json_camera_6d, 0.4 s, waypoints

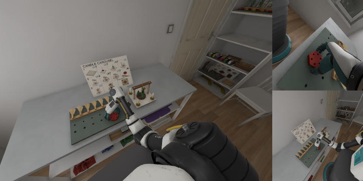R -170 191 704, -2 69 72, -80 42 -43, 72, tips 15 3 124, 24 90 126, 6 90 126, -10 40 66, -22 39 59. Base. Head -36 45. Camera 683, 2 -69 -72
{"arm": {"position": [-0.170, 0.191, 0.704], "rotation": [0.600, 0.583, -0.549, -0.800, 0.423, -0.425], "gripper": 0.072, "thumb": [0.015, 0.003, 0.124], "index": [0.024, 0.090, 0.126], "middle": [0.006, 0.090, 0.126], "ring": [-0.010, 0.040, 0.066], "little": [-0.022, 0.039, 0.059]}, "base": [0.000, 0.000, 0.000], "head": [-0.626, 0.779]}

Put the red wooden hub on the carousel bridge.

{"arm": {"position": [-0.170, 0.195, 0.708], "rotation": [0.600, 0.583, -0.548, -0.800, 0.423, -0.425], "gripper": 0.072, "thumb": [0.015, 0.003, 0.125], "index": [0.024, 0.090, 0.126], "middle": [0.006, 0.090, 0.126], "ring": [-0.010, 0.040, 0.066], "little": [-0.021, 0.039, 0.059]}, "base": [0.000, 0.000, 0.000], "head": [-0.625, 0.778]}
